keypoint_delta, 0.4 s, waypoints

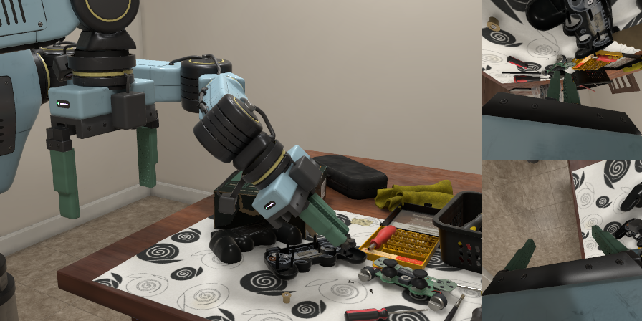R -147 192 567, 0 100 0, 53 0 85, 110. L 132 291 673, 72 70 -4, 34 -30 89, 9. Camera 364, 0 27 96, 100 0 0

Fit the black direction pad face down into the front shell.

R500500500 L493506480511486503504500529
